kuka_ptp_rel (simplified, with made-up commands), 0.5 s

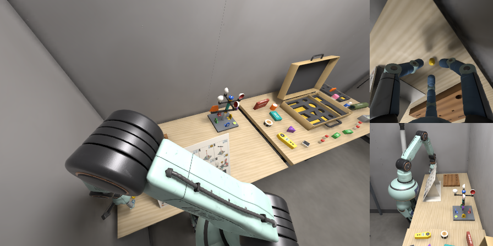R joints -61 45 107 -12 26 51, 214 426 48, 0 -1 -100, 94 35 0, 38, tips 0 -27 146, 24 13 147, -23 13 146. Torso joints 305. Base. Camera 43 190 771, 60 -17 -78, -27 -96 0

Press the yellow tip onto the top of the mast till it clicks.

PTP_REL {A1 0.33, A2 1.72, A3 -0.44, A4 -0.47, A5 -1.74, A6 0.19}
GRIP(28.9)
SET_thumb({thumb_x 0.0, thumb_y 5.1, thumb_z -1.5})
SET_index({index_x -7.0, index_y -3.6, index_z -2.4})
SET_middle({middle_x 6.3, middle_y -4.3, middle_z -2.4})
